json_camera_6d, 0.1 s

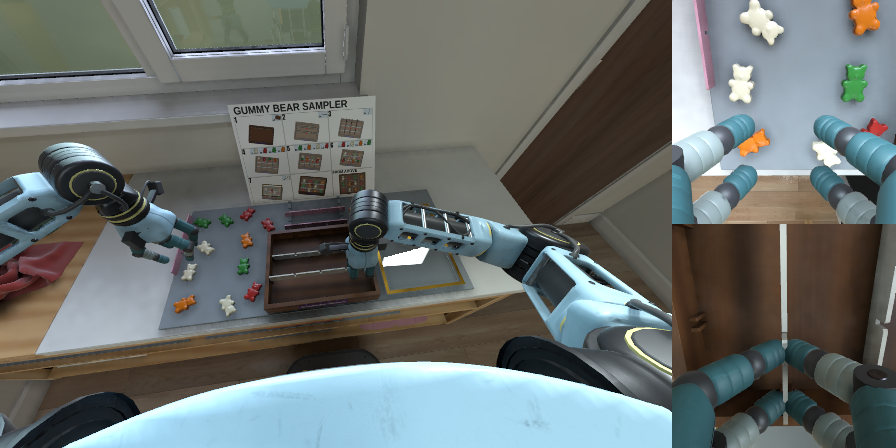R 55 108 571, -1 56 83, -12 -82 56, 0, tips 19 -5 130, 19 7 130, -19 7 130, -19 -5 130. L -344 57 488, 0 56 83, 99 -9 6, 35, tips 19 26 131, 19 -26 131, -19 -26 131, -19 26 131. Base. Camera 593, 0 -56 -83
{"right": {"position": [0.055, 0.108, 0.571], "rotation": [-0.992, 0.099, -0.073, -0.123, -0.823, 0.555], "gripper": 0.000, "thumb": [0.019, -0.005, 0.130], "index": [0.019, 0.007, 0.130], "middle": [-0.019, 0.007, 0.130], "ring": [-0.019, -0.005, 0.130]}, "left": {"position": [-0.344, 0.057, 0.488], "rotation": [-0.114, -0.820, 0.561, 0.993, -0.095, 0.064], "gripper": 0.035, "thumb": [0.019, 0.026, 0.131], "index": [0.019, -0.026, 0.131], "middle": [-0.019, -0.026, 0.131], "ring": [-0.019, 0.026, 0.131]}, "base": [0.000, 0.000, 0.000]}

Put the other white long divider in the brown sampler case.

{"right": {"position": [0.055, 0.109, 0.575], "rotation": [-0.992, 0.099, -0.074, -0.123, -0.822, 0.555], "gripper": 0.000, "thumb": [0.019, 0.020, 0.114], "index": [0.019, -0.032, 0.097], "middle": [-0.019, -0.031, 0.099], "ring": [-0.019, 0.032, 0.098]}, "left": {"position": [-0.344, 0.056, 0.488], "rotation": [-0.114, -0.819, 0.562, 0.993, -0.095, 0.063], "gripper": 0.035, "thumb": [0.019, 0.026, 0.131], "index": [0.019, -0.026, 0.131], "middle": [-0.019, -0.026, 0.131], "ring": [-0.019, 0.026, 0.131]}, "base": [0.000, 0.000, 0.000]}
